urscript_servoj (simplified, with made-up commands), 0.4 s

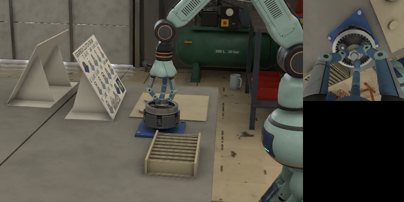R joints 1 19 109 0 44 165, 447 -9 115, 1 -1 -100, -97 -25 -1, 25, tips 0 -20 145, 25 4 146, -7 16 144. Torso joints 271. Base. Camera 548 1740 644, -3 -96 -29, -100 3 1
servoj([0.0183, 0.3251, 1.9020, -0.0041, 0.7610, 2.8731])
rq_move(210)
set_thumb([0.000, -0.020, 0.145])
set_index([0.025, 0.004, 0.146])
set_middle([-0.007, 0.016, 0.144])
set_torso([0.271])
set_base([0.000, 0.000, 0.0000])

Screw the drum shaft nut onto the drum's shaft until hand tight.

servoj([0.0198, 0.3244, 1.8973, -0.0027, 0.7670, 2.8767])
rq_move(173)
set_thumb([0.000, -0.034, 0.146])
set_index([0.034, 0.013, 0.146])
set_middle([-0.025, 0.022, 0.145])
set_base([0.000, 0.000, 0.0003])
